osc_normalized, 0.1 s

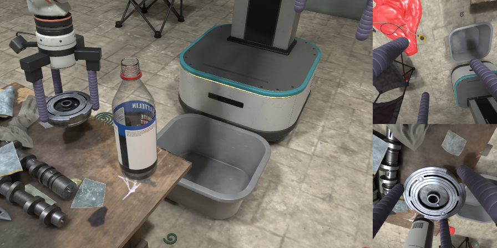R 834 -137 469, 10 1 -100, -50 -87 -6, 101. L 674 321 703, 0 0 -100, 0 -100 0, 116. Camera 1233 349 890, -69 -36 -63, -48 88 3

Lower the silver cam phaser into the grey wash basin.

[0.000, 0.000, 0.000, 0.000, 0.000, 0.000, -0.55, 0.000, 0.000, 0.000, 0.000, 0.000, 0.000, -1.00]
